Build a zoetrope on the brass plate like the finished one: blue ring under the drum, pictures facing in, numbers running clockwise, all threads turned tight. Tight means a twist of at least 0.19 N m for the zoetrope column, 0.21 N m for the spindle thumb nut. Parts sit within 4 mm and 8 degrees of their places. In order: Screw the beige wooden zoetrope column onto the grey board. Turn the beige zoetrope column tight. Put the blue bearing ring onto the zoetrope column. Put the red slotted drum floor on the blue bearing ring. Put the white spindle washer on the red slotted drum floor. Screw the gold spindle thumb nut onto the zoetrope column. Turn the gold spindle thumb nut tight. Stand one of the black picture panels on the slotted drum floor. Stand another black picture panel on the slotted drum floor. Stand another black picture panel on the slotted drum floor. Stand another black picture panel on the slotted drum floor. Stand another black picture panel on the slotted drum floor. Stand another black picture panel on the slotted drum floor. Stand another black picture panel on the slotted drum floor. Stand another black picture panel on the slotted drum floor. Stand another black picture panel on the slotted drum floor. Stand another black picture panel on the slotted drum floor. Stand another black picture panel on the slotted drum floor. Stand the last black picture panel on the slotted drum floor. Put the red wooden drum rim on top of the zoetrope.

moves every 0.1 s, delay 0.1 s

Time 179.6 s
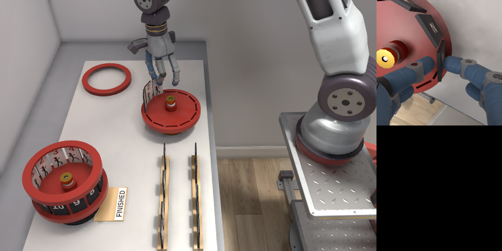C546 R481661458505600491445510583012t519486646i518514645m482541647r482459646e544540432

Rt500493500i500506501
Rt500494500i500506501
Ri500505501
hold
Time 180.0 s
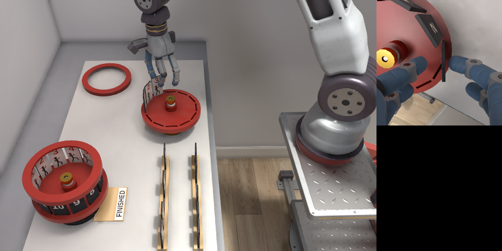C546 R481661458505600491445510583026t519478646i518520646m482541647r482459646e544540432

hold
R500488500
R501476497500499500500
R505474484501495500500
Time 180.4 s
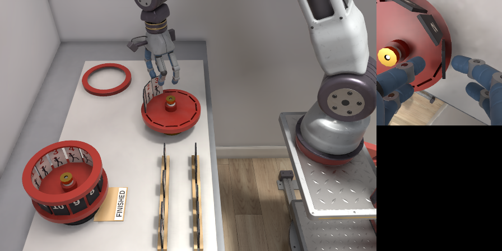C546 R481656458505600491445510583029t519477646i518522647m482541647r482459646e547538431

R508483468501491500500
R512494457501489500500
R513504452501488501500
R513508450500487501500
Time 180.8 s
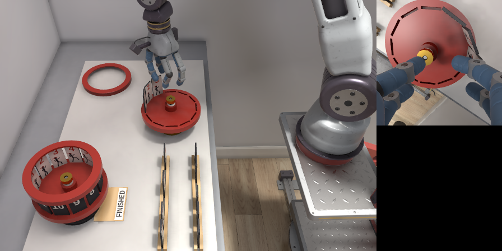C546 R486653441505600494433508574029t519477646i518522647m482541647r482459646e553533421

R513508450500487501500
R514508450500487501500
R514508450501487501500
R513509451501487501500
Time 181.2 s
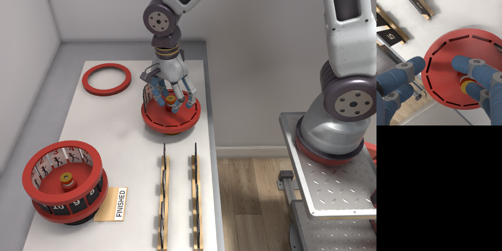C546 R492657419504600497419506559029t519477646i518522647m482541647r482459646e557530412

R513509451500487501500
R514508451499487501500
R514508450500487501500
R513508450500487501500
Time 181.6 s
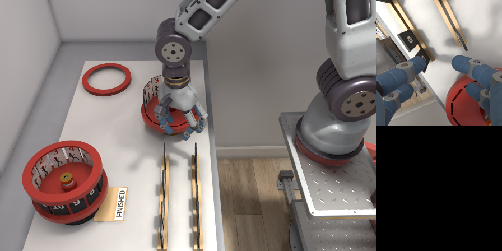C546 R497660398503600499409504542029t519477646i518522647m482541647r482459646e560529404

R513509450500487501500
R513509451500487501500
R513508451499487501500
R513508451499487501500
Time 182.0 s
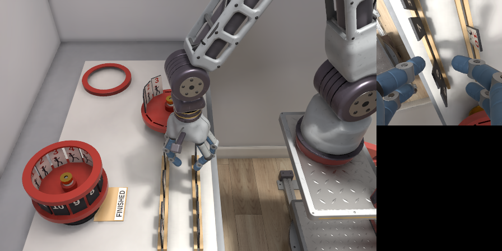C546 R503664376502600500403502523029t519477646i518522647m482541647r482459646e560530395

R513508451500487501500
R513509451500487501500
R512508454499488501500
R510507463499490501500
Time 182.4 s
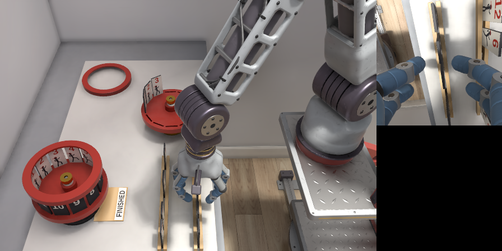C546 R509668355500600500400500504029t519477646i518522647m482541647r482459646e559532385

R507504474499493500500
R504502486499496500500
hold
hold
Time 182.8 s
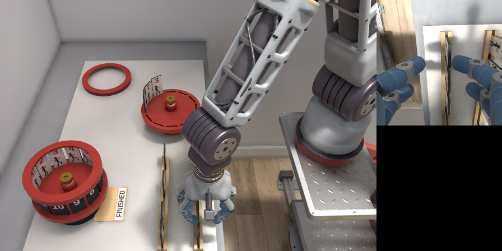C546 R511669348499600500400499497029t519477646i518522647m482541647r482459646e559532382

hold
hold
R493509500
R487518500
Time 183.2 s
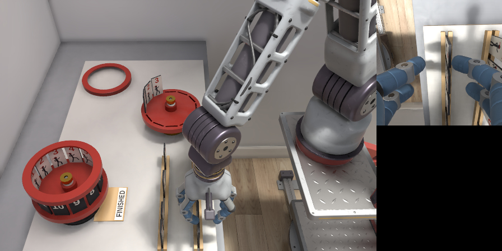C546 R510670348499600499400499497029t519477646i518522647m482541647r482459646e558533381

R489523500
R496520500
R499513500
hold
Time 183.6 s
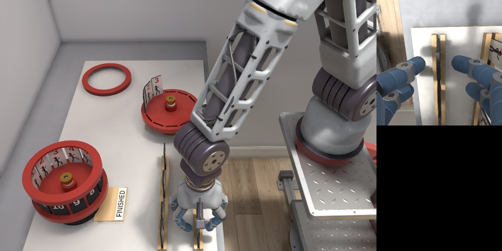C546 R507678348500600500400500497029t519477646i518522647m482541647r482459646e551537377

hold
hold
Rt500504501i500497501
hold
Rt500504501
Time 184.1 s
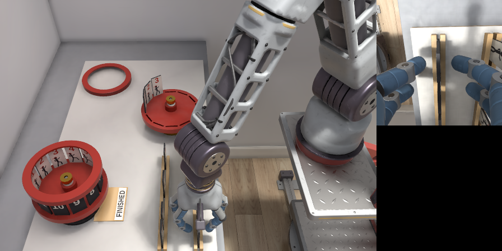C546 R507678348500600499400500498025t519480647i518521648m482541647r482459646e551537377

Rt500505500i500496500
Rt500506500i500495500
Rt500507500
Rt500507499i500495499
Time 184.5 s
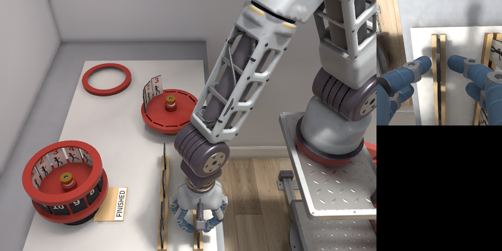C546 R507678348500600499400500498014t519486647i518516648m482541647r482459646e551537377

Rt500508498i500495499
Ri500495499
Ri500495499
Rt500501500i500495499
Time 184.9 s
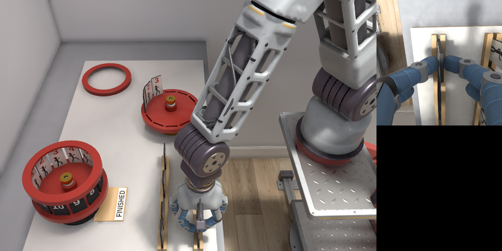C546 R507678348500600499400500498002t519493646i518512647m482541647r482459646e551537377

Rt500501500i500495498
Rt500502500i500494498
R500498500i500494498
R500487500t499503500i500494498
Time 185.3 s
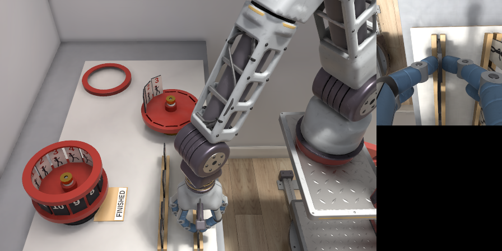C546 R507678348500600499400500498001t519493646i518510646m482541647r482459646e551537378

R500472500t499504499i500493497
R500458500
R500450501500501500500
R499447508500503500500
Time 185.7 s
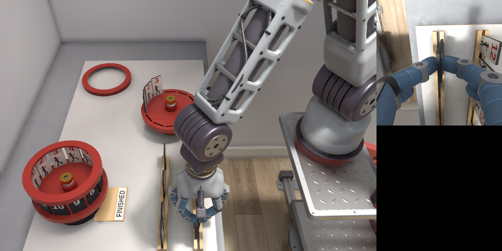C546 R507662348499600499400499498000t518493647i518509646m482541647r482459646e562531385

R498450517501507499500
R496461531501512499500
R494473542500516500500
R493484550500519500500
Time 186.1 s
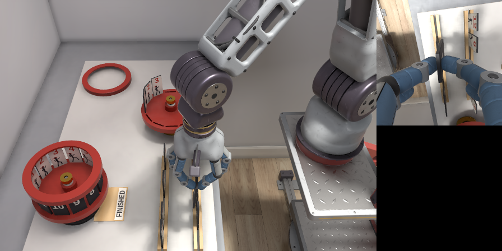C546 R505644360499600499401500514000t518493647i518509646m482541647r482459646e573526396

R493492553500521500500
R492497554501521500500
R492498554501521500500
R492499555501521500500
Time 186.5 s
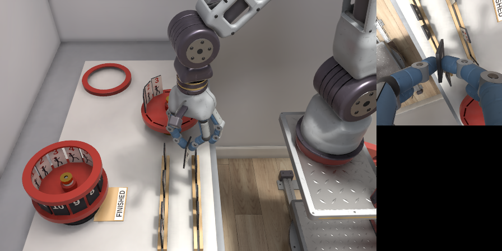C546 R502642384500600499410500544000t518493647i518509646m482541647r482459646e577524403

R492498555501521500500
R492498554501520500500
R492498554501520500500
R492499554501521500500
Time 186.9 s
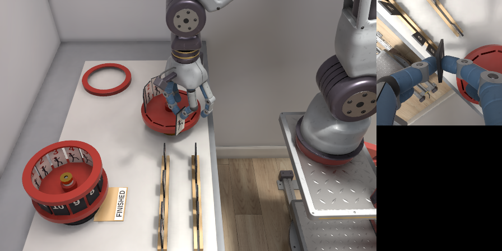C546 R499641407500600499428500569000t518493647i518509646m482541647r482459646e577524407

R492499555501521500500
R492498555501521500500
R492498554501521500500
R492498554501521500500
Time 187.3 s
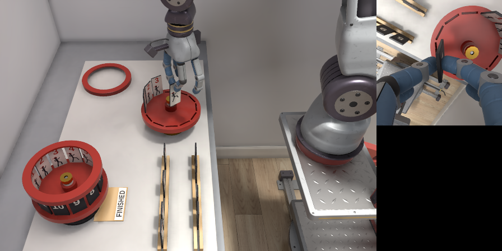C546 R495640431499600499454501589000t518493647i518509646m482541647r482459646e572525413

R492498554501521500500
R492498554501521500500
R492499551501519500500
R494499542501516500500
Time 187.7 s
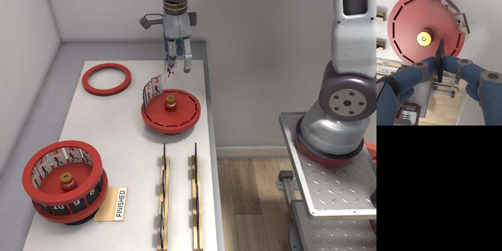C546 R492639454499600499482500598000t518493647i518509646m482541647r482459646e566528421

R496499530501512500500
R498499515500506500500
hold
R500500500501500500500
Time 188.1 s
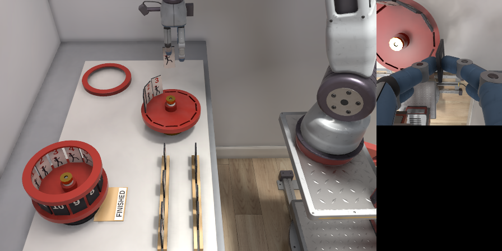C546 R491639462499600499494501600000t518493647i518509646m482541647r482459646e564529425

hold
hold
R499509495504503500500
R499519490508506501500
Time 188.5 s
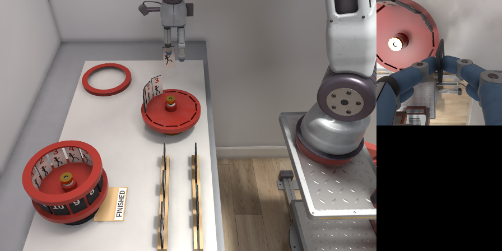C546 R491640462500600502495498600000t518493647i518509646m482541647r482459646e563529424

R500529490506504501500
R501534494502502500500
R500533497
R500525499
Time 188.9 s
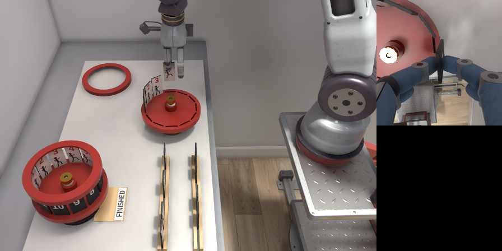C546 R491653459500600508500492600000t518493647i518509646m482541647r482459646e558531425

R500518500
R500514500
R500511500
R500510500
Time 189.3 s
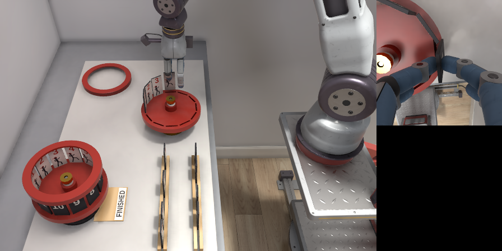C546 R491660459499600508500492600000t518493647i518509646m482541647r482459646e554533426

hold
R500503500
hold
hold
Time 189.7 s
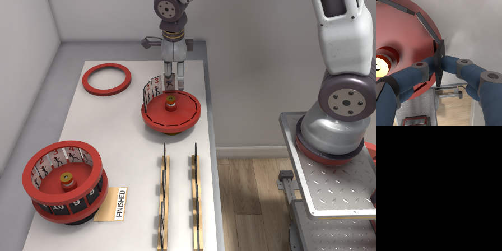C546 R491662459499600508500492600000t518493647i518509646m482541647r482459646e553534427

hold
Rt500496499i500503499
hold
Rt500496499
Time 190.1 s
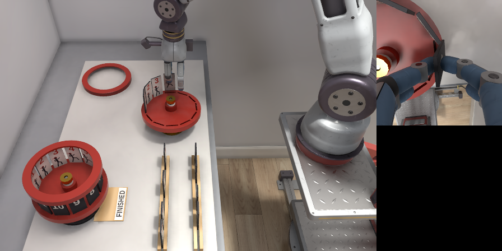C546 R491662459499600508500492600004t518490646i518510645m482541647r482459646e553534427

Rt500496499i500503499
Rt500494500i500504500
Rt501493500i500505501
Rt501492501i500506502
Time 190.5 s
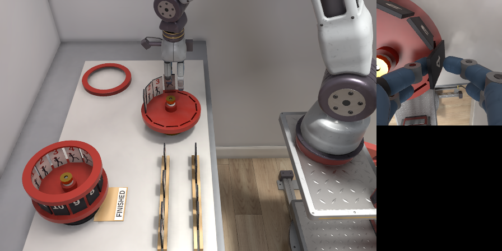C546 R491662459499600508500492600014t518484646i518514645m482541647r482459646e553534427

Rt501493501i500506502
Ri500506501
Rt500498500i500505500
Ri500504500
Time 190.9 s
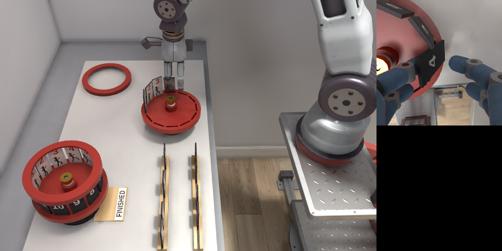C546 R491662459499600508500492600028t519477647i518521646m482541647r482459646e553534427

hold
hold
hold
hold
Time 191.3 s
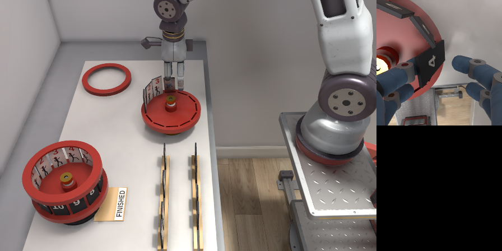C546 R491662459499600508500492600030t519477647i518523646m482541647r482459646e553534427

hold
R500498501499499500500
R500497502497497500500
R500496503496497500500
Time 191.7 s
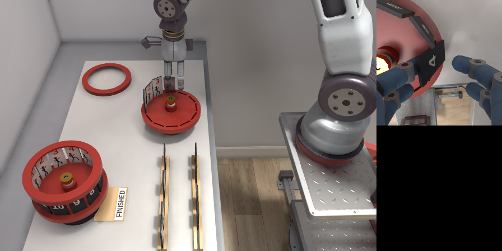C546 R491661459499600506498494600030t519477647i518523646m482541647r482459646e553534427

R500496504496497500500
R499496503497497500500
R499497503497498500500
R500498502498499500500
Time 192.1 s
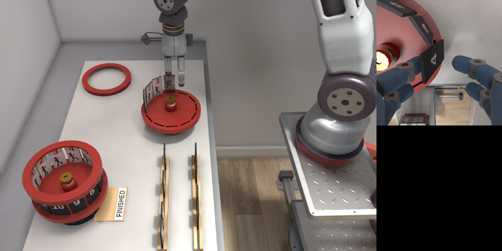C546 R490659461499600501494499600030t519477647i518523646m482541647r482459646e554534429

hold
hold
hold
Rt500504501i500497501
hold
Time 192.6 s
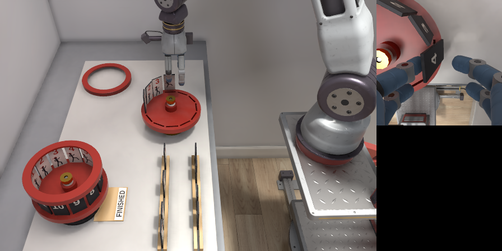C546 R490659461499600500494500600029t519478647i518523647m482541647r482459646e554534429

Rt500504501
Rt500506500i500497501
Rt500507500i500496500
Rt500507499i500496500
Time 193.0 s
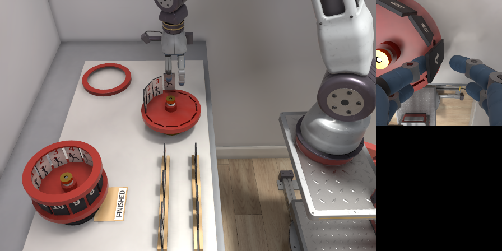C546 R490659461499600500494500600018t519485647i518519648m482541647r482459646e554534429

Rt500508498i500495499
Rt500507498i500495499
Rt500505499i500495499
Ri500495499
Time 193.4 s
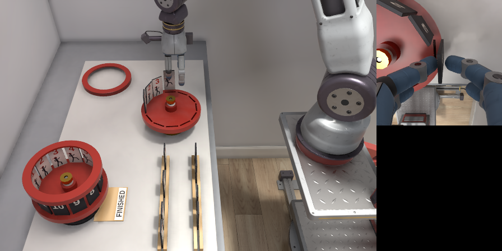C546 R490659461499600500494500600004t519493646i518514647m482541647r482459646e554534429

Ri500495499
hold
Ri500496499
Ri500496499
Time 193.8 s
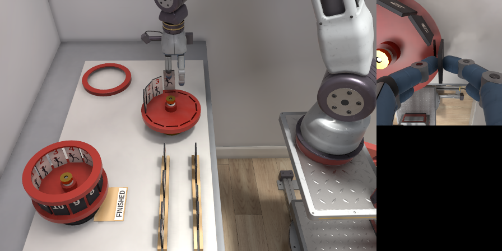C546 R490659461499600500494500600002t519493646i518511647m482541647r482459646e554534429

R500494500i500495499
R500484500t499502500
R500477500i500495499
R500476500t499503499i500494498
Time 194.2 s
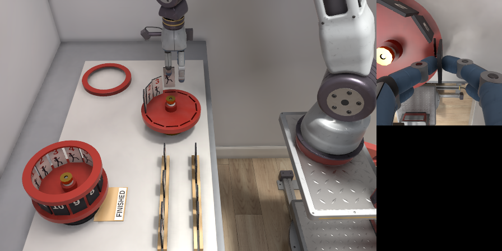C546 R491653461499600500493500600001t518493647i518510647m482541647r482459646e557532427

R500482500
R500492500
hold
hold
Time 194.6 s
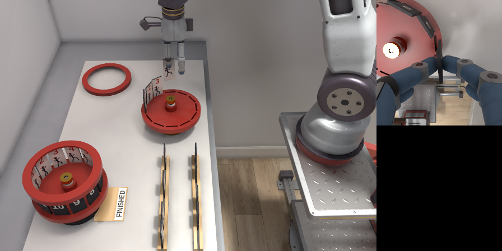C546 R491649461499600500493500600001t518493646i518510647m482541647r482459646e559531426

R500508496498503500500
R500516493497505500500
R500521494498504500500
R501520497
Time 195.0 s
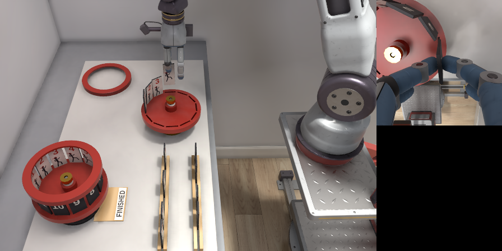C546 R491654459499600497498503600001t518493646i518510647m482541647r482459646e557532427

R500516499
R500512500
R500511500
R500510500
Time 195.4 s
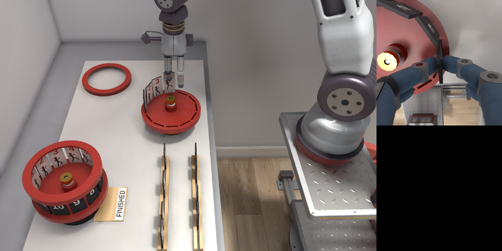C546 R490660458499600497499503600001t518493646i518510647m482541647r482459646e553534429

hold
R500502500
hold
hold
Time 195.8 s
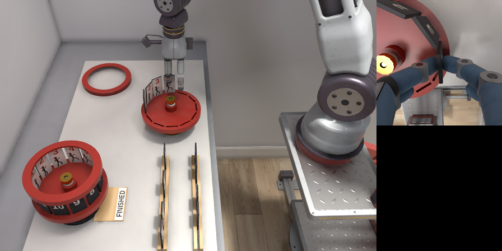C546 R490662458499600497499503600001t518493646i518510647m482541647r482459646e552535429

R501499500500501501500
R502500500500502501500
R503500500500504500500
R502500500500505500500
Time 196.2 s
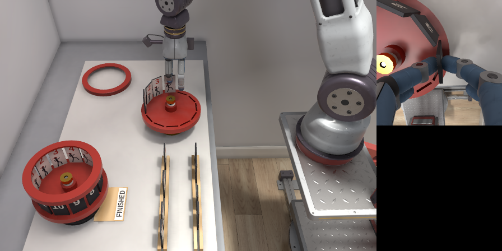C546 R491662458498600497502503600001t518493646i518510647m482541647r482459646e553534429

R502499499500504500500
R502500499
R501500500500501500500
hold
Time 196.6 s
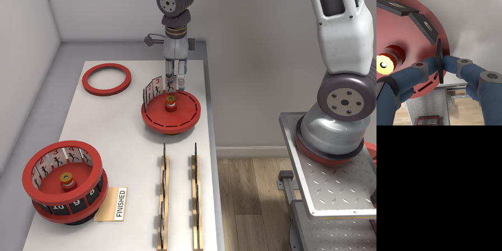C546 R492662458498600497506503600001t518493646i518510647m482541647r482459646e554534429

R500500500
hold
Rt500496499i500503500
hold
Rt500496499
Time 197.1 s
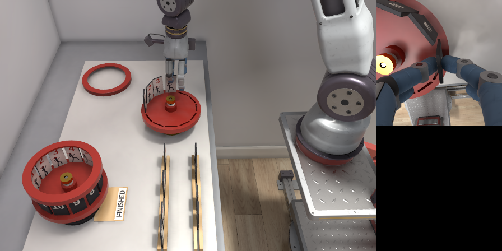C546 R492662458498600497506503600003t518491646i518510647m482541647r482459646e554534429

Rt500496499i500503499
Rt501494500i500503499
Rt501493501
Rt501491501i500504500
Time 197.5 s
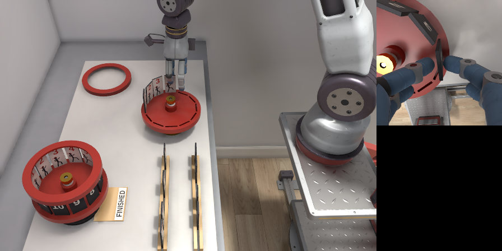C546 R492662458498600497506503600012t518485645i518514646m482541647r482459646e554534429

Rt500493501i500504500
Ri500504500
Ri500505500
Ri500505500
